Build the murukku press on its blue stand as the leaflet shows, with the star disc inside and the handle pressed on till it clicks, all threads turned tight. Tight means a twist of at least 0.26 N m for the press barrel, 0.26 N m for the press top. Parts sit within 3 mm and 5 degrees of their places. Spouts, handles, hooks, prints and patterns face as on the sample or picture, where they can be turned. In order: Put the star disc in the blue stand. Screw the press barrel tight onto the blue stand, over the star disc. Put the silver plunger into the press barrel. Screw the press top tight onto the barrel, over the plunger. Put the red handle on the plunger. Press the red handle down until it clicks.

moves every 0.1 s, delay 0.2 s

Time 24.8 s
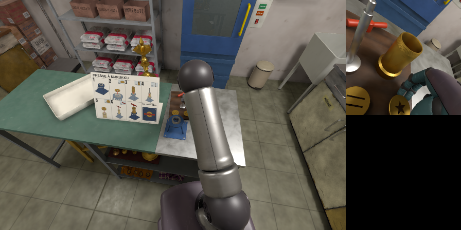C552 R544695405500600500539500592040t515518624i524573625m506574625r490540562l479539555e517569333 E494552

R470455478500491500500
R461456471500489500500i500496499r500501499l500501499
R455460466500488500500
R451466464500487500500
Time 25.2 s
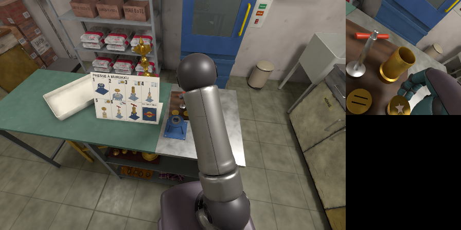C552 R538683401500600500534500594040t515518624i524573625m506574625r490540559l479540553e515559325 E494552

R448471462500487500500r499501499l500500499
R447478462500488500500
R449485462499489500500
R458496469499492501500
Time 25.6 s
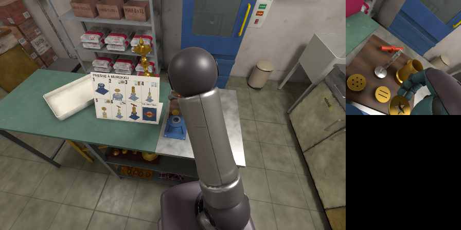C552 R521670389500600501519499598040t515518624i524573625m506574625r490541558l478541552e509547307 E494552

R469505477499494501500
R483507486
hold
hold
